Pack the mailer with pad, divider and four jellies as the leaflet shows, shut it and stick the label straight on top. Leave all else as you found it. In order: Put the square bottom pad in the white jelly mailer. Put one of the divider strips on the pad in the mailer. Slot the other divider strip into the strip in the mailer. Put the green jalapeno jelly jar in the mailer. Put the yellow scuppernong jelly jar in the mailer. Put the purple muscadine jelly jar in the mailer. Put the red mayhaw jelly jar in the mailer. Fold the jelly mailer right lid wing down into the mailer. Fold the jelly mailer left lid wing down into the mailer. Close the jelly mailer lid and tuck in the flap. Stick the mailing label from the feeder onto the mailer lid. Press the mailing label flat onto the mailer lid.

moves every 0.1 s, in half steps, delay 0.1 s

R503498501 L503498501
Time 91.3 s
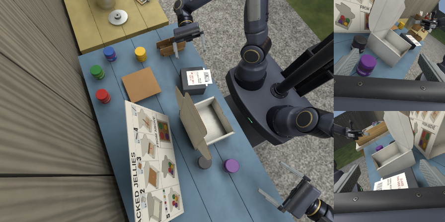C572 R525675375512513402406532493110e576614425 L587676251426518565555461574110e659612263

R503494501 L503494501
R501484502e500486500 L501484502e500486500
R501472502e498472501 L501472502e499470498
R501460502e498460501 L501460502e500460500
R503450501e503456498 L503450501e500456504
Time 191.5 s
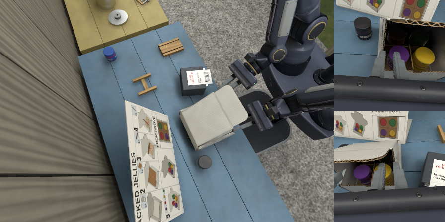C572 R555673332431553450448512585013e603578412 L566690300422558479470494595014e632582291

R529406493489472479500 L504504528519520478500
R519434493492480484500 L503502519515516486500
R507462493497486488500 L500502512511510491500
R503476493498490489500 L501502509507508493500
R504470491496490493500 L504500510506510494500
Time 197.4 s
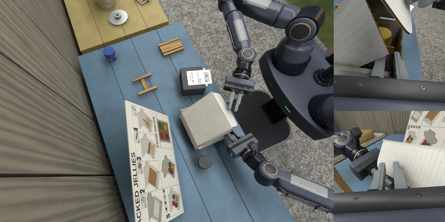C572 R562679312468510406406512533013e572671445 L562700302458537583589499545014e655662220

R475524487491500527500
R488514493
R503506501502500499500 L503496498498500501500
R508502502503500493500 L514488477
R507500500503500493500 L522476453e543494489
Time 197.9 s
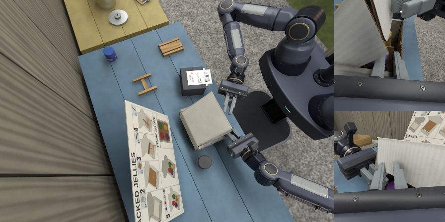C572 R559682311467503406406504533013e576681444 L563699300458538583589500545014e657661220

L517464427499496498500
R504500500 L505456411498490497500
L490450407497486495500
L479448411496484493500
L460452433493484493500e488452503
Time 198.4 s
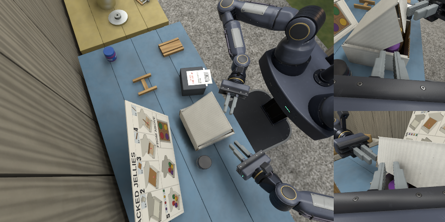C572 R560682311467504406406505533013e575679444 L562687277452541577584498554014e667650217

L442458466490486492500e460454509
L428472513490488492500
L421484551488490493500
L422496571490492495500
L424498575488492496500e412462540
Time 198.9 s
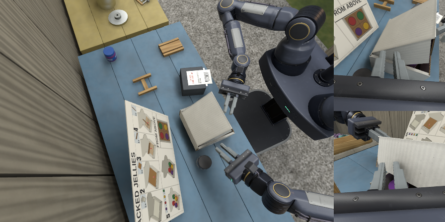C572 R560682311467504406406505533013e575679444 L543681281447551568578497562014e649638223

L435502573488494496500
L450506563491494496500
L479516545
L507524526
R506508501499500503500 L519524514
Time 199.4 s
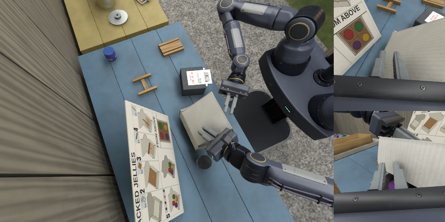C572 R560682311468504406406506533013e575679444 L533684295446557562576499565014e636632230

R508520502497500507500 L516518506
R512532504496500509500 L513514506
R513536506496500509500 L515516505
R512538504496500509500 L512516504
R509536504496500509500 L510516505
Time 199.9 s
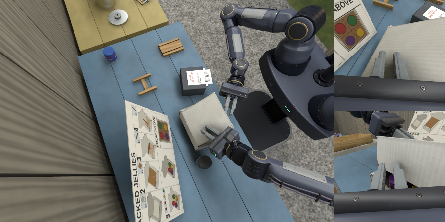C572 R563690312467499405405499533013e585695445 L536688297446557562575500566014e637633229

R507534503497500507500 L509516504
R507530503499500506500 L508514502
R504518502 L506508501
R501506502498500501500
hold
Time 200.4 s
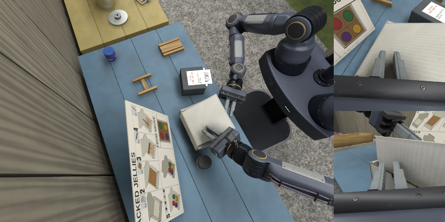C572 R564697312468495405405495532013e595705445 L538691297446557562575499566014e637634229

R500498500
R504498502 L502500499497500499500
R517492515503500501500 L502502499
R527488530505500504500 L502504499497502499500
R521490536509502511500 L502506499
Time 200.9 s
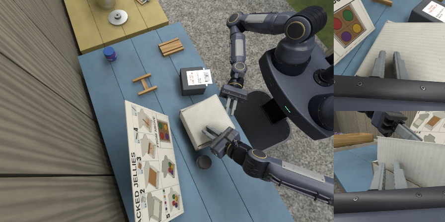C572 R567695316468497405406494532013e596702448 L538691297447557562576500565014e637634229

R509494537515502516500 L503510501
R501496539520504523500 L504516500
R500498545522504526500 L506524501e498518497
R500498548523504525500 L506526501e496520498
R501496549525504524500 L506522501e497514499
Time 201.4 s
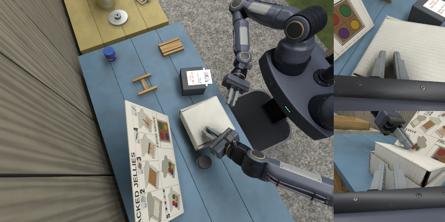C572 R567695327464507407410469532013e595685460 L538696297447558562576500565014e637637229

R501496547524504527500 L506518501e497512499
R500496548524502527500 L503514501e497510499
R500498548523502525500 Le498502501
R498498549523504525500 L503500498
R499496550524504527500 L507478493
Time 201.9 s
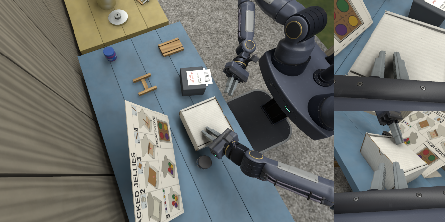C572 R567694340458519411422442524013e598664468 L539698297447558562576500565014e637638228

R501494549524504527500 L513454482
R501496549524504527500e527430516 L530444457e546474483
R500496548524504527500 L544452431e565486472
R500496548524504527500 L549460421e573492473
R498496549523504525500 L546464428e567494479
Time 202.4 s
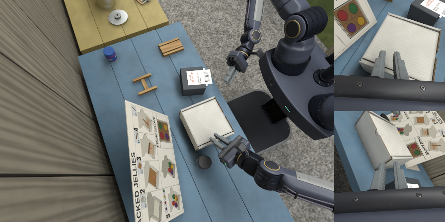C572 R566693354449527418441420511013e607646472 L547687284447558562576500565014e650633224

R496496550523504525500 L538472445e552496485
R494498546522504524500 L526480462e535496492
R479512535516502518500 L513490482e517498496
R465524523511502514500 L504496495e506500498
R463528509 Le502502499
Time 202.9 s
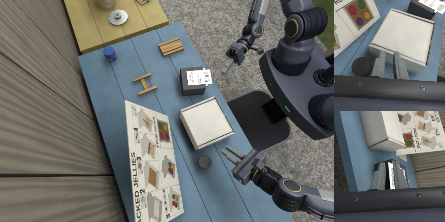C572 R562696364442530425457410497013e614640474 L553682275447558562576500565014e659632222

R472522501
R484512501
hold
hold
hold
hold
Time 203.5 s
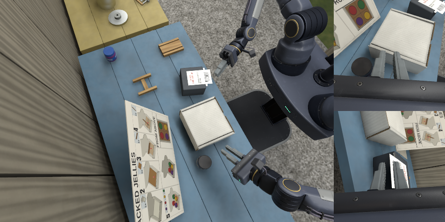C572 R557699364441530425458409497013e612643474 L553682276447558562576500565014e658632222

R485498498500500500514
R470500498
R467500497501498502500
R473500498
R485498498
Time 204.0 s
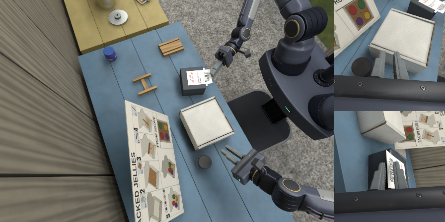C572 R551699364442530424458409496023e608644473 L553682276447558562576500565014e658632222

hold
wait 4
R503500501500500500472
hold
hold
hold
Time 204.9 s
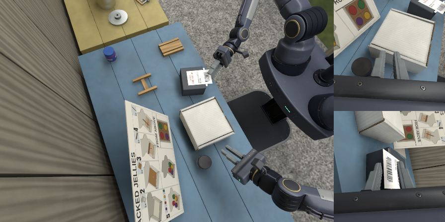C572 R550699363442530424458409496015e607644472 L553682276447558562576500565014e658632222

hold
R503504501
hold
hold
R503496501
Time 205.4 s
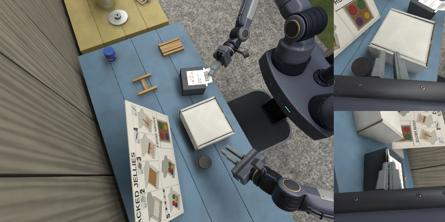C572 R550698363441529424460408496000e608644473 L553682276447558562576500565014e658632222

R503476501
R504448502
R504426502
R502422489499498498500
R502426470500494500500
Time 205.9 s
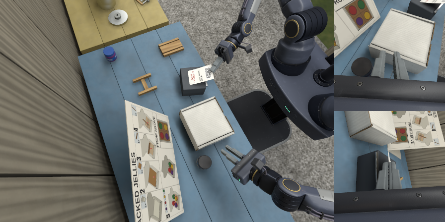C572 R550686364442530424458409496000e611629470 L553682276447558562576500565014e658632222

R499446443500490500500
R498472416498486501500
R497494402498484501500
R498502397500484500500
R499504398500484500500
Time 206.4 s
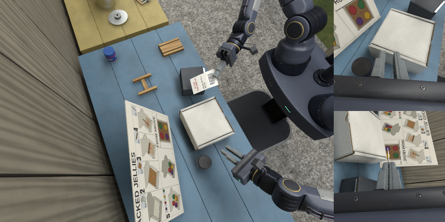C572 R549678344451530418458409491000e589619455 L553682275447558562576500565014e658632222

R501504395500482500500
R501504397500482500500
R500504407500484500500e436510422
R501502423500486500500e452510436
R502500444500490500500e467510452
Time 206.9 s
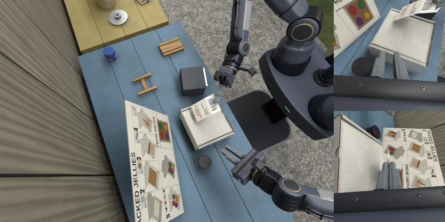C572 R548679316465530411460409485000e570621434 L553682275447558562576500565014e659632222

R502500470500494500500e483506473
R501500490
hold
R501498502
hold
